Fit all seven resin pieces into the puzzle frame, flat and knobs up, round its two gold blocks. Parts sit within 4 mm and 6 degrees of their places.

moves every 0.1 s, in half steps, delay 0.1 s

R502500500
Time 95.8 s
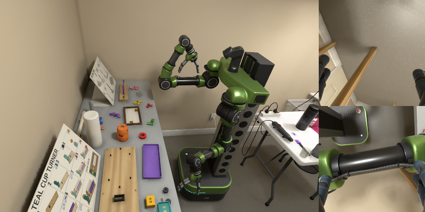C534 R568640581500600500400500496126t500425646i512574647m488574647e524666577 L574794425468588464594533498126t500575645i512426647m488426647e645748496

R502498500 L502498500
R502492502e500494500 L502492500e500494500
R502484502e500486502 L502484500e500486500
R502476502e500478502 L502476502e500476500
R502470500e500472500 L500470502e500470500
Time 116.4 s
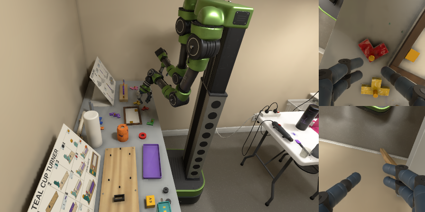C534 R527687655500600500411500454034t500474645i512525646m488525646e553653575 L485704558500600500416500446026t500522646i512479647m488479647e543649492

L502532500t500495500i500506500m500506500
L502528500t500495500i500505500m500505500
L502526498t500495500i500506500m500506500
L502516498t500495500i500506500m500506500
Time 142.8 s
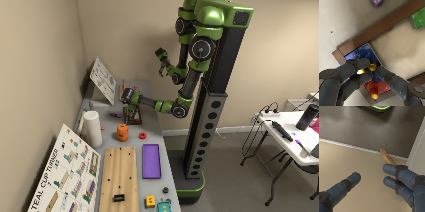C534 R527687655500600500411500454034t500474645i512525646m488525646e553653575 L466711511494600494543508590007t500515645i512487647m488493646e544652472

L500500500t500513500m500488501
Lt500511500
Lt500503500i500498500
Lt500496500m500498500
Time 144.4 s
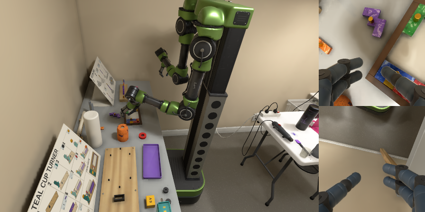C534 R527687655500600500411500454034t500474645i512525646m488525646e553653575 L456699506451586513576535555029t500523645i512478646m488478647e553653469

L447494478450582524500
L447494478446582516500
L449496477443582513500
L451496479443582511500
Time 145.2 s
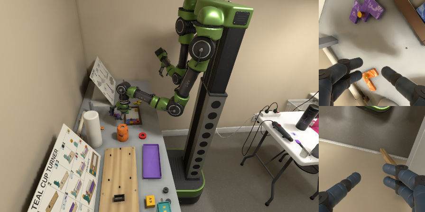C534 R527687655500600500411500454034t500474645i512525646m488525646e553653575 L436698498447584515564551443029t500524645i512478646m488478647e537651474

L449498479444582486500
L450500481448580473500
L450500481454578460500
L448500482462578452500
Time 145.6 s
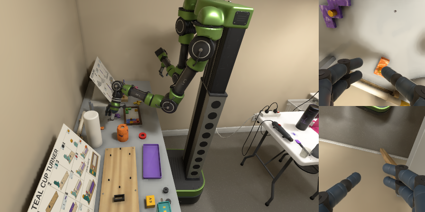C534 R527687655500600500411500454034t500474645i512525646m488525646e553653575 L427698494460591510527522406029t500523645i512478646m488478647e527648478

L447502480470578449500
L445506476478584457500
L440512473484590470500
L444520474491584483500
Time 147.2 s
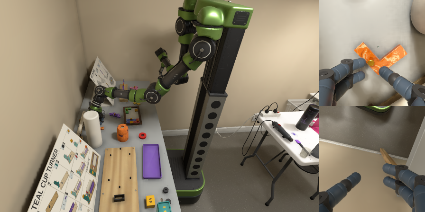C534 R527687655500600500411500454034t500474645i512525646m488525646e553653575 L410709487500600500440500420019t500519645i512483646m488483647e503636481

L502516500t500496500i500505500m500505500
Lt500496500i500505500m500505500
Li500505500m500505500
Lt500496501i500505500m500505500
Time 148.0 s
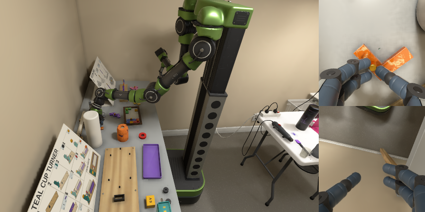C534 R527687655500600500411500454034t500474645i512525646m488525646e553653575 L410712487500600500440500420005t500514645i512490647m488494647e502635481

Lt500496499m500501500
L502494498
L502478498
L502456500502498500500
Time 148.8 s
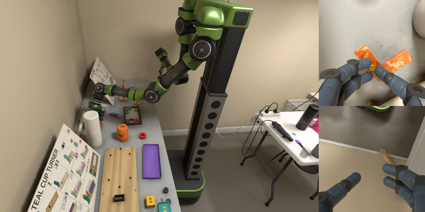C534 R527687655500600500411500454034t500474645i512525646m488525646e553653575 L411703489503600500449502414003t500513645i512490647m488495646e502635482

L559462523508412523500
L552478519515412534500
L536484516522414541500
L521484514528414541500
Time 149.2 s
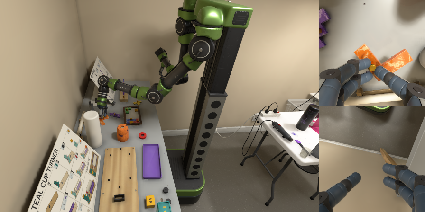C534 R527687655500600500411500454034t500474645i512525646m488525646e553653574 L420695494490599503498503400003t500513645i512490647m488495646e508639483

L499480518537416536500
L486478525544418528500
L478480537553420520500
L478484547556420514500
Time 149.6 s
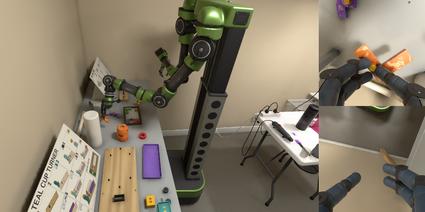C534 R527687655500600500411500454034t500474645i512525646m488525646e553653575 L420691498463592511544527414003t500513645i512490647m488495646e515643481

L491490549556420508500
L505494548555418500500
L528502541553418492500
L550508535552418484500
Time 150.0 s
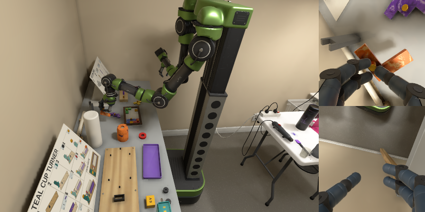C534 R527687655500600500411500454034t500474645i512525646m488525646e553653575 L417690507450584518574553458003t500513645i512490647m488495646e515643480

L579516528548418475500
L604520521547420467500
L627520516543426461500
L641518514539434458500
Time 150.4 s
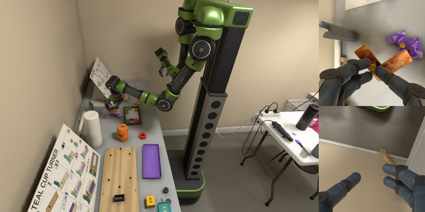C534 R527687655500600500411500454034t500474645i512525646m488525646e553653575 L426691512450585518587549509003t500513645i512490647m488495646e524647477

L647514521529436452500
L641514526520436445500
L623526525502434438500
L601540515486436438500
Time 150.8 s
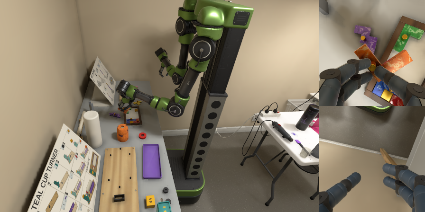C534 R527687655500600500411500454034t500474645i512525646m488525646e553653575 L454695517468593518580516557003t500513645i512490647m488495646e539651473

L570544505478448449500
L546538495479464463500
L523524494488480480500
hold
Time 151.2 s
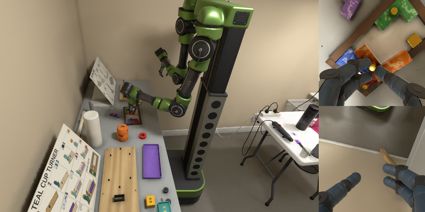C534 R527687655500600500411500454034t500474645i512525646m488525646e553653575 L468702519496600503559500580003t500513645i512490647m488495646e541652474

hold
hold
L502498498500500500500
L502500500500498500500
L504502499503492504500
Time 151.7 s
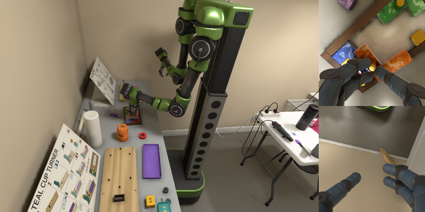C534 R527687655500600500411500454034t500474645i512525646m488525646e553653575 L469703518500600501556499583003t500513645i512490647m488495646e541652474

L504508501505486505500
L506518499505488505500
L504524499
L502522498502498502500
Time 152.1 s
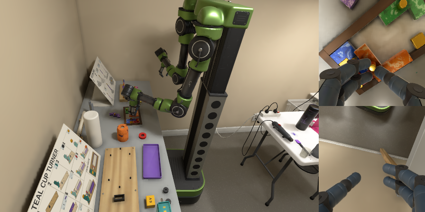C534 R527687655500600500411500454034t500474645i512525646m488525646e553653575 L470705518498600502551499586003t500513645i512490647m488495646e543652473

L500518498
L502514498
L502510500
L507508497
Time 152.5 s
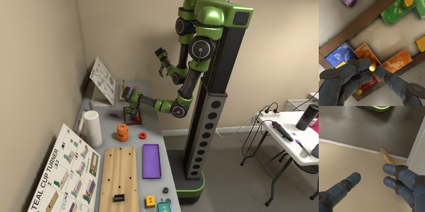C534 R527687655500600500411500454034t500474645i512525646m488525646e553653575 L470709518497600503550498586003t500513645i512490647m488495646e544652473

L509506494
L507506495
L504504497
hold
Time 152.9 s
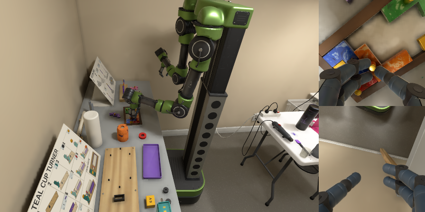C534 R527687655500600500411500454034t500474645i512525646m488525646e553653575 L471710518497600503550498586003t500513645i512490647m488495646e545652472

L502500498
hold
hold
R469504490502492502500t500502500i500499500m500499500 Lt500499500i500502500
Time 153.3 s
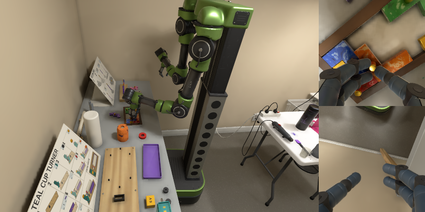C534 R527687655500600500411500454034t500474645i512525646m488525646e553653575 L470711518497600503550498586003t500513645i512490647m488495646e545652472

R433508482504484501500t500510497i500493498m500493498 Lt500499500i500501500
R397514473504474501500t500503499i500498499m500498499 Lt500502500i500499500m500498500
R378516470500466502500t500511497i500491498m500491498 L502496500t500503500i500497500m500497500
R370518468498458500500t500500501i500500501m500500501 L502480500t500504500i500496500m500495500
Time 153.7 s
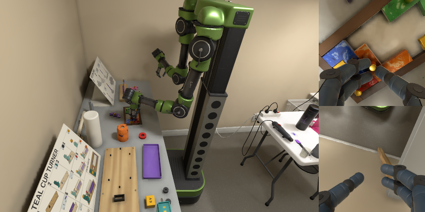C534 R517689652500600501415501447024t500480644i512521645m488521645e553653575 L471711518497600503550498586004t500513645i512489647m488494646e545652472

R365518467496454501500t500506498i500495499m500495499 L503458495500498500500t500508500i500491500m500488501
R365518467498452500500t500494502i500504501m500504501 L506436478500490500500t500508500i500490499m500486500
R365520465498450502500t500494502i500503501m500503501 L508424456500480500500t500505500m500489500
R365520465498450502500 L512420422500466498500i500496500m500494500
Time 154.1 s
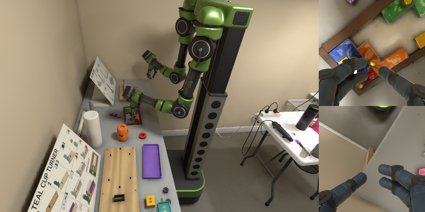C534 R494692647501600500432501426018t500483643i512518645m488518645e548653581 L471705517497600503549499587020t500521645i512482647m488484646e546652472

R365522465498452502500 L515424395499456496500
R365528467500456502500 L518440372499448496500
R372534467500460502500 L520458360497442496500
R401538474500470502500 L521478353497438496500
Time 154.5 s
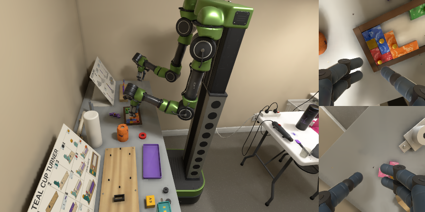C534 R473696641501600500453500412027t500477646i512522646m488522646e538652585 L472693504498600503531498595027t500523645i512478647m488479646e553653469

R436536484500480502500 L521490352497436496500
R468524492 L521498352497436496500
L522500351495438497500
L522500349496444499500
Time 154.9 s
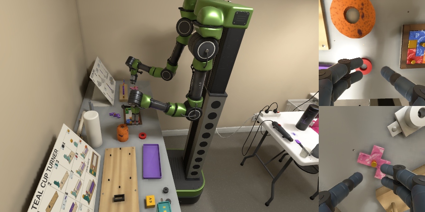C534 R456703637501600500470501405027t500477646i512522646m488522646e530650587 L476689475499600502489498599027t500523645i512478647m488479646e562653469

L521500353496450499500
L518502379498462498500
R502500500 L512502412498474498500
L507502450
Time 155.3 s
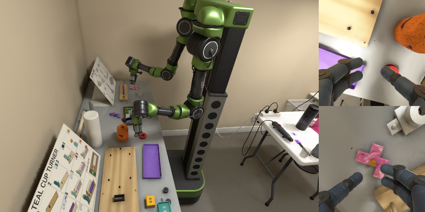C534 R455703637500600500470500405027t500477646i512522646m488522646e530650587 L480688453500600501461499592027t500523645i512478647m488479646e562653471

hold
L503500493498498500500
hold
hold
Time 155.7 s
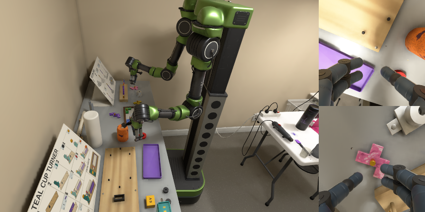C534 R455703637500600500470500405027t500477646i512522646m488522646e530650587 L481689444500600501454500589027t500523645i512478647m488479646e561653471

hold
hold
R502498500
R502496500
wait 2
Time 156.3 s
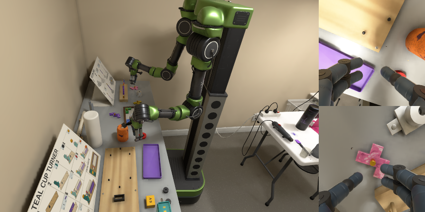C534 R455703637500600500470500405027t500477646i512522646m488522646e530650587 L481689444500600500453500588027t500523645i512478647m488479646e561653471

hold
R504516497t500504500i500496500m500496500
R506532497t500505500
R507538497t500505500i500496500m500496500
R504534499t500505500i500496500m500496500
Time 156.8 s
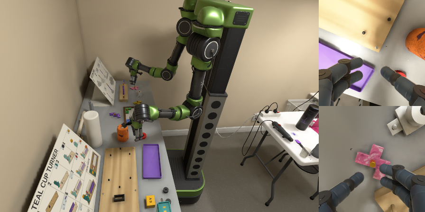C534 R456706637500600500470500405022t500480646i512519646m488519646e530650587 L481689444500600500453500588027t500523645i512478647m488479646e561653471

R504528499t500505500i500496500m500496500
R502526500t500505500i500496500m500496500
R502516500t500505500i500496500m500496500
Rt500505500i500496500m500496500
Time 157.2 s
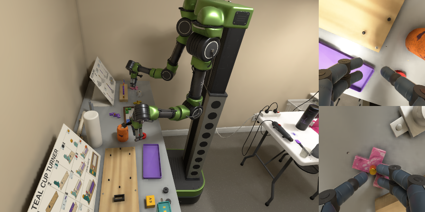C534 R456711637500600500470500405012t500486646i512515646m488515646e530650587 L481689444500600500453500588027t500523645i512478647m488479646e561653471

Rt500505500i500495500m500495500
Rt500501500i500501500m500495500
Rm500495500
Ri500500499m500495500
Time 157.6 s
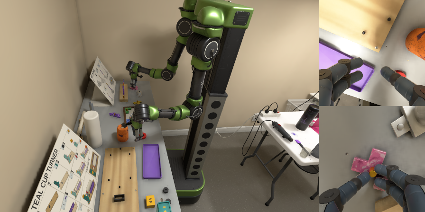C534 R456712637500600500470500405005t500489646i512513647m488510646e530650587 L481689444500600500453500588027t500523645i512478647m488479646e561653471

Rt500502499m500500499
Rt500505498i500496499m500499499
hold
hold
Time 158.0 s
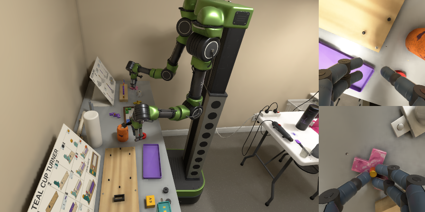C534 R456712637500600500470500405004t500489646i512514646m488507646e530650587 L481689444500600500453500588027t500523645i512478647m488479646e561653471

Rt500503499
hold
hold
R502478500
R501458496500502502500
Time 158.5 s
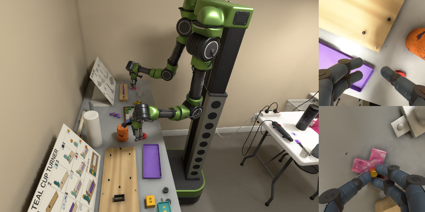C534 R456712637500600500470500405002t500491645i512514647m488506646e530650587 L481689444500600500453500588027t500523645i512478647m488479646e561653471

R504434479504512509500
R508426458508526519500
R514428436514538540500
R516436422517544558500
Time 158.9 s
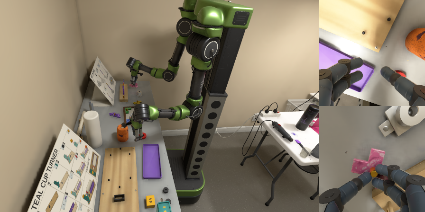C534 R456701632493600504461501408002t500491645i512514647m488506646e533651585 L481689444500600500453500588027t500523645i512478647m488479646e561653471

R519450407511550569500
R519460395499554571500
R521474386480558567500i500495498
R520486380465560560500
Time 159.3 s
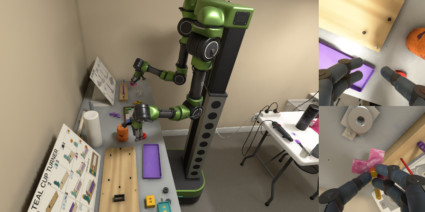C534 R458693616457589517437484424002t500491645i512514647m488506646e553653578 L481689444500600500453500588027t500523645i512478647m488479646e561653471

R517494377448562547500
R515498375435560535500
R515500377427558522500
R515500377423556513500
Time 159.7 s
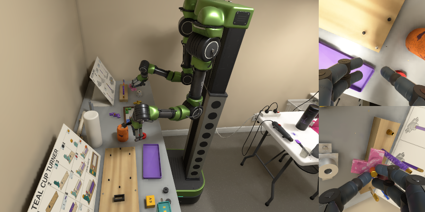C534 R461691594439578511425447461002t500491645i512514647m488506646e566652578 L481689444500600500453500588027t500523645i512478647m488479646e561653471

R516500379422556505500
R515500377421554501500
R513500377422554495500
R512500373422554486500
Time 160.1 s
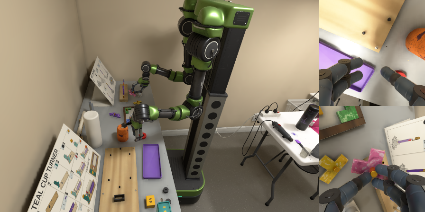C534 R464691573437578497423438516002t500491645i512514647m488506646e570651579 L481689444500600500453500588027t500523645i512478647m488479646e561653471

R512502371426556475500
R512506369434556464500
R509514378453552446500
R506522391475546432500
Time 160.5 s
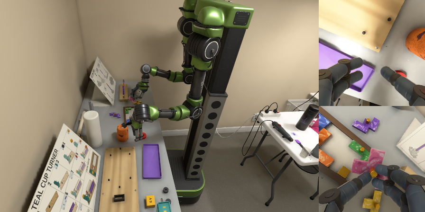C534 R466692550447583485429467563002t500491645i512514647m488506646e569651581 L481689444500600500453500588027t500523645i512478647m488479646e561653471

R501532408499542421500
R498538425513536420500
R499542441518530435500
R502540457514524457500
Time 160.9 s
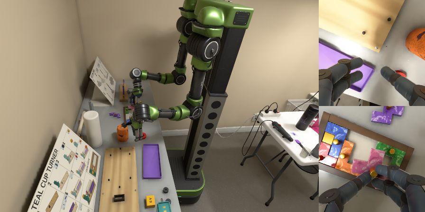C534 R467699535486599494440497580002t500491645i512514647m488506646e549653578 L481689444500600500453500588027t500523645i512478647m488479646e561653471

R503528475
R504512489503506493500
hold
hold
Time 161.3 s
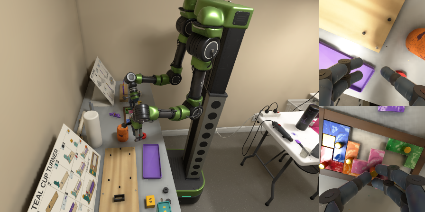C534 R468703530500600500447500585002t500491645i512514647m488506646e540652575 L481689444500600500453500588027t500523645i512478647m488479646e561653471

R500500502
hold
hold
R500500502
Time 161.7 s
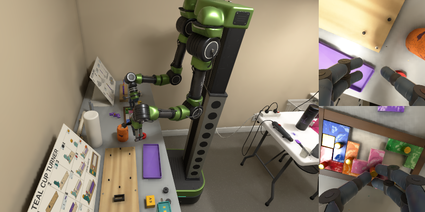C534 R468703530500600500447500585002t500491645i512514647m488506646e540652574 L481689444500600500453500588027t500523645i512478647m488479646e561653471

hold
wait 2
R502510502507504503500
R502520502513508506500
R504524499513508504500
